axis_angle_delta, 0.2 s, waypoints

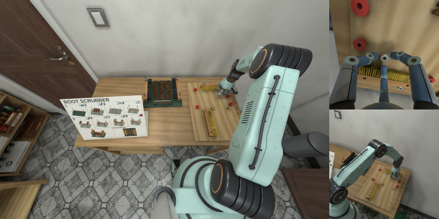R 554 -229 42, 0 0 -100, 24 97 0, 33, tips 0 -25 146, 21 12 147, -22 12 146. Base. Head 0 62. Camera 34 210 741, 47 0 -88, 0 -100 0

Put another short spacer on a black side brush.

position: 0.0 0.1 -1.1; rotation: -0.43 -0.90 -0.07 0.1; gripper: 3.3; thumb: 0.0 0.1 0.0; index: 0.0 0.0 0.0; middle: 0.0 0.0 0.0
base: 0.0 0.0 0.0
